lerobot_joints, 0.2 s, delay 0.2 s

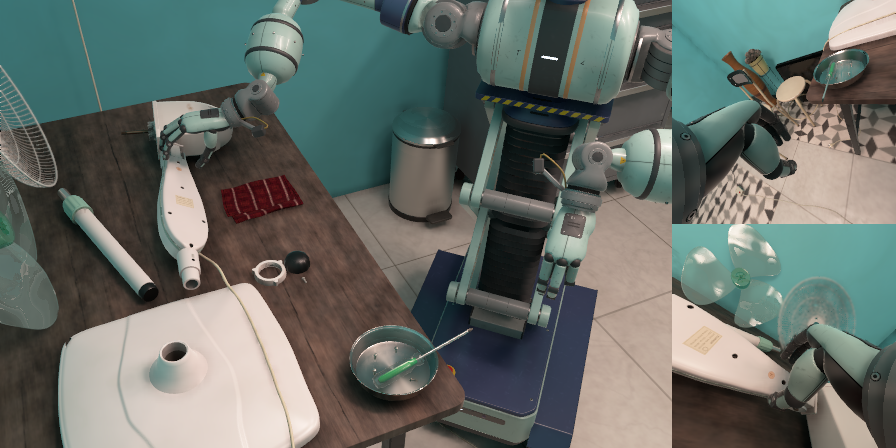R joints 26 103 -54 109 15 -60 111, 433 -699 103, 24 -41 -88, 49 -73 47, 59, tips 15 10 124, 21 84 126, 4 84 125, -13 85 121. L joints 85 39 -86 116 51 -84 78, 545 106 122, 0 0 -100, -100 0 1, 31, tips 15 -23 124, 24 -70 125, 7 -70 125, -10 -40 66. Torso joints 292. Camera 1496 97 982, -71 -29 -64, -38 93 0
{"right_j1.pos": 25.7, "right_j2.pos": 102.6, "right_j3.pos": -54.1, "right_j4.pos": 109.3, "right_j5.pos": 14.6, "right_j6.pos": -59.6, "right_j7.pos": 110.9, "right_grip.pos": 62, "right_thumb_x.pos": 14.6, "right_thumb_y.pos": 9.8, "right_thumb_z.pos": 124.4, "right_index_x.pos": 21.0, "right_index_y.pos": 84.3, "right_index_z.pos": 125.5, "right_middle_x.pos": 3.7, "right_middle_y.pos": 84.2, "right_middle_z.pos": 125.3, "right_ring_x.pos": -12.8, "right_ring_y.pos": 84.8, "right_ring_z.pos": 121.5, "left_j1.pos": 85.3, "left_j2.pos": 38.8, "left_j3.pos": -85.8, "left_j4.pos": 116.0, "left_j5.pos": 50.6, "left_j6.pos": -84.2, "left_j7.pos": 78.4, "left_grip.pos": 33, "left_thumb_x.pos": 15.2, "left_thumb_y.pos": -23.4, "left_thumb_z.pos": 124.1, "left_index_x.pos": 23.6, "left_index_y.pos": -69.7, "left_index_z.pos": 125.3, "left_middle_x.pos": 6.7, "left_middle_y.pos": -70.0, "left_middle_z.pos": 124.8, "left_ring_x.pos": -9.8, "left_ring_y.pos": -40.5, "left_ring_z.pos": 65.6, "t1.pos": 292.1}

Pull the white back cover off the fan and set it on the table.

{"right_j1.pos": 30.2, "right_j2.pos": 108.9, "right_j3.pos": -65.8, "right_j4.pos": 108.0, "right_j5.pos": 0.3, "right_j6.pos": -40.4, "right_j7.pos": 132.2, "right_grip.pos": 65, "right_thumb_x.pos": 14.7, "right_thumb_y.pos": 8.7, "right_thumb_z.pos": 124.3, "right_index_x.pos": 21.0, "right_index_y.pos": 85.0, "right_index_z.pos": 125.5, "right_middle_x.pos": 3.8, "right_middle_y.pos": 85.0, "right_middle_z.pos": 125.3, "right_ring_x.pos": -12.7, "right_ring_y.pos": 85.6, "right_ring_z.pos": 121.4, "left_j1.pos": 85.3, "left_j2.pos": 38.8, "left_j3.pos": -85.8, "left_j4.pos": 116.0, "left_j5.pos": 50.6, "left_j6.pos": -84.3, "left_j7.pos": 78.4, "left_grip.pos": 33, "left_thumb_x.pos": 15.3, "left_thumb_y.pos": -23.5, "left_thumb_z.pos": 124.1, "left_index_x.pos": 23.6, "left_index_y.pos": -69.4, "left_index_z.pos": 125.3, "left_middle_x.pos": 6.7, "left_middle_y.pos": -69.9, "left_middle_z.pos": 124.8, "left_ring_x.pos": -9.9, "left_ring_y.pos": -40.9, "left_ring_z.pos": 65.4, "t1.pos": 292.1}
